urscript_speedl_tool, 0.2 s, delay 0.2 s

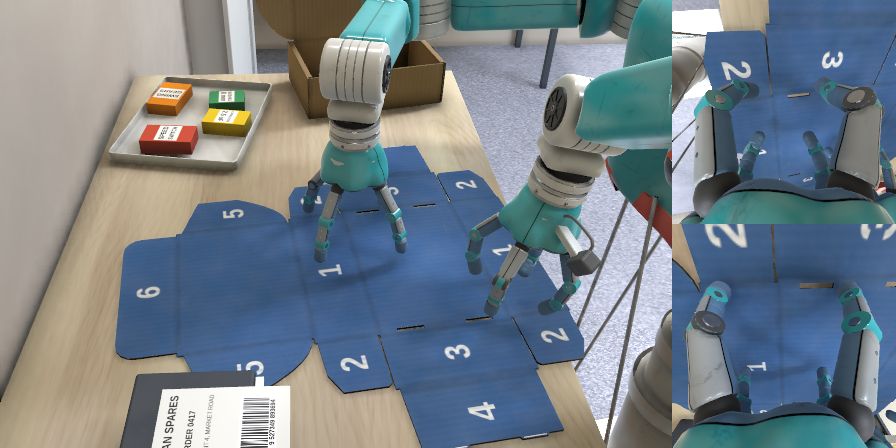R 25 548 711, 1 100 0, 82 -1 -58, 126, tips 0 -72 123, 72 0 123, 0 72 123, -72 0 123. L 196 523 570, -20 98 -2, -57 -13 -81, 78, tips 0 49 123, 42 0 123, 0 -42 123, -42 0 123. Base. Camera 573, 0 61 79, 100 0 0

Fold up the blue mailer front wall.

speedl(in_tool([-0.001, 0.000, 0.045, 0.00, 0.00, 0.00]), a=5) # right
rq_move(0) # right
set_thumb([0.000, 0.000, 0.000]) # right
set_index([0.000, 0.000, 0.000]) # right
set_middle([0.000, 0.000, 0.000]) # right
set_ring([0.000, 0.000, 0.000]) # right
speedl(in_tool([0.044, -0.146, -0.028, -0.19, -0.19, -0.02]), a=5) # left
rq_move(109) # left
set_thumb([0.000, -0.027, 0.000]) # left
set_index([0.000, 0.000, 0.000]) # left
set_middle([0.000, 0.000, 0.000]) # left
set_ring([0.000, 0.000, 0.000]) # left
set_base([0.000, 0.000, 0.00])
